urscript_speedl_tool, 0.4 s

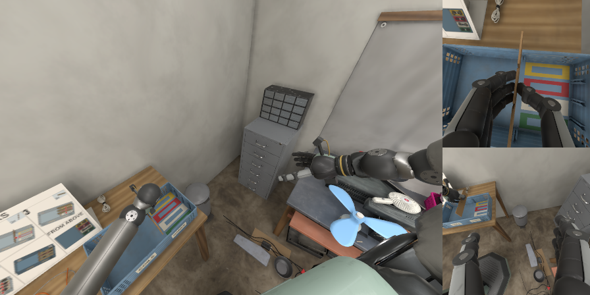R 256 410 372, -59 62 51, 70 8 71, 126, tips 0 -75 145, 23 74 147, 0 74 147, -23 74 147. L -362 661 346, -46 86 22, 60 12 79, 0, tips 0 8 144, 23 -7 146, 0 -7 146, -23 -7 146. Base. Camera 815, 0 64 77, 100 0 0

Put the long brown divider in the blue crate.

speedl(in_tool([0.001, -0.002, 0.000, 0.00, 0.00, 0.00]), a=5) # right
rq_move(0) # right
set_thumb([0.000, 0.000, 0.000]) # right
set_index([0.000, 0.000, 0.000]) # right
set_middle([0.000, 0.000, 0.000]) # right
set_ring([0.000, 0.000, 0.000]) # right
speedl(in_tool([-0.011, 0.007, 0.018, -0.02, 0.00, -0.01]), a=5) # left
rq_move(255) # left
set_thumb([0.000, 0.000, 0.000]) # left
set_index([0.000, 0.000, 0.000]) # left
set_middle([0.000, 0.000, 0.000]) # left
set_ring([0.000, 0.000, 0.000]) # left
set_base([0.000, -0.001, -0.001])
